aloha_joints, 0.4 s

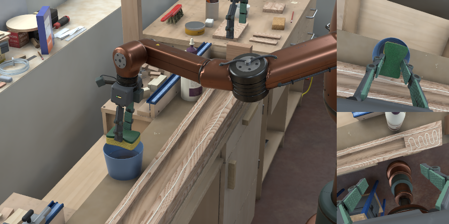R joints 98 41 -79 86 -76 89 -115, 510 -13 1258, 0 0 -100, 0 -100 0, 138. L joints 60 52 -49 61 72 -83 16, 725 464 1075, 14 -1 -99, -1 -100 1, 48. Torso joints 586. Camera 1 1770 2021, 34 -79 -51, -92 -39 -2
[1.041, 0.903, -0.849, 1.063, 1.258, -1.451, 0.281, 0.35, 1.718, 0.714, -1.387, 1.505, -1.323, 1.547, -2.008, 1.00, 0.586]

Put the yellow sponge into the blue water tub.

[1.027, 0.891, -0.855, 1.052, 1.247, -1.430, 0.279, 0.34, 1.718, 0.714, -1.387, 1.504, -1.323, 1.547, -2.008, 1.00, 0.586]
